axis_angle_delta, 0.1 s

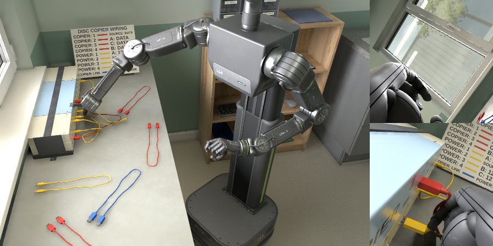R 503 -583 834, 17 -35 -92, -56 -81 21, 0, tips 13 31 90, 16 44 92, 6 37 53, -8 35 48, -18 35 43. L 335 106 934, 82 -27 -50, -37 40 -84, 13, tips 14 -22 91, 14 -57 91, 5 -37 62, -9 -34 56, -18 -33 50. Base. Camera 987 719 1783, -52 -59 -62, -76 65 1

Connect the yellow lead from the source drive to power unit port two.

right position: 0.8 -0.4 0.1; rotation: -0.07 0.45 0.89 0.5; thumb: 0.4 1.7 -1.0; index: 0.3 -1.6 -1.2; middle: 0.0 0.0 0.0; ring: 0.0 0.0 0.1; little: 0.0 0.0 0.0
left position: 0.0 0.0 0.0; gripper: 1.3; thumb: 0.0 0.1 0.0; index: -0.1 0.0 0.0; middle: 0.0 0.0 -0.1; ring: 0.0 0.0 0.0; little: 0.0 0.0 0.0
base: 0.0 0.0 0.0
